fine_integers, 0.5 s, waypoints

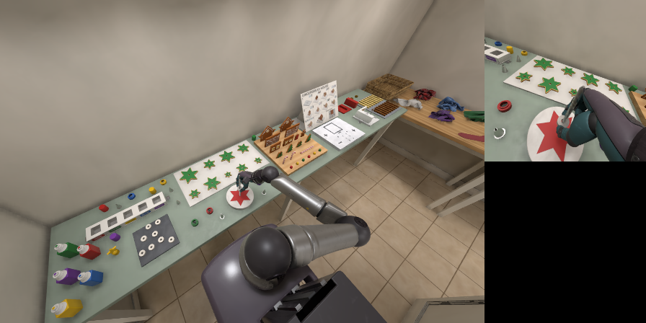R 424 -147 107, 2 37 -93, 100 -4 0, 10, tips 15 29 124, 15 64 125, 7 45 63, -10 42 56, -22 42 51. Base. Camera 5 109 890, 55 -36 -76, -55 -84 0
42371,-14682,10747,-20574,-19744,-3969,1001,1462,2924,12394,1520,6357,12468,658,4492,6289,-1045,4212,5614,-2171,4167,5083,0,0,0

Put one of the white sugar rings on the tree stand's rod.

42334,-14714,3993,-21582,-18780,-4120,0,1596,3939,12140,1652,5430,12206,656,4496,6284,-1022,4191,5613,-2082,4089,5152,3,-3,1
